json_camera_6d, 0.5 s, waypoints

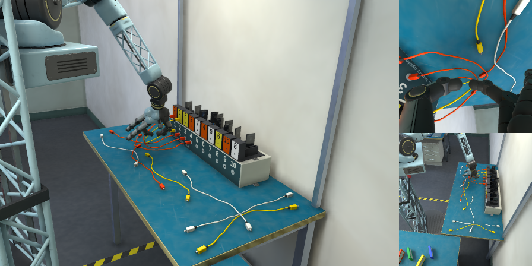R -216 9 1594, -16 73 66, -97 2 -26, 13, tips 0 -19 158, 30 125 157, 0 17 160, -30 124 157. Camera 1493, 4 -93 -37
{"arm": {"position": [-0.216, 0.009, 1.594], "rotation": [0.201, 0.685, -0.701, -0.966, 0.018, -0.260], "gripper": 0.013, "thumb": [0.000, -0.019, 0.158], "index": [0.030, 0.125, 0.157], "middle": [0.000, 0.017, 0.160], "ring": [-0.030, 0.124, 0.157]}}

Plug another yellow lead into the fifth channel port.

{"arm": {"position": [-0.230, 0.069, 1.557], "rotation": [0.574, 0.580, -0.578, -0.769, 0.139, -0.624], "gripper": 0.013, "thumb": [0.000, -0.019, 0.158], "index": [0.030, 0.124, 0.157], "middle": [0.000, 0.017, 0.160], "ring": [-0.030, 0.124, 0.158]}}
